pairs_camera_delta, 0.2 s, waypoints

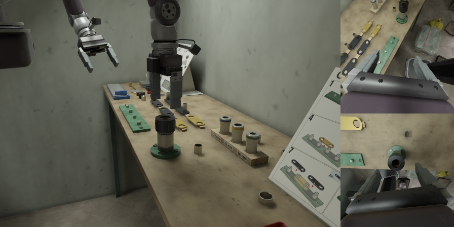R -15 -39 684, 0 95 32, 54 27 -80, 94. L -250 -180 930, 49 85 -21, -77 30 -57, 94. Base. Camera 347, 0 -95 -32

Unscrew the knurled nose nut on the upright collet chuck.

R: position x=+0 y=+15 z=+7 rotation rx=-0.1 ry=+0.2 rz=-0.1 grip=-19 | L: position x=+0 y=+0 z=+0 rotation rx=+0.0 ry=+0.0 rz=-0.1 | base forward=+0 left=+0 turn_left=+0.0
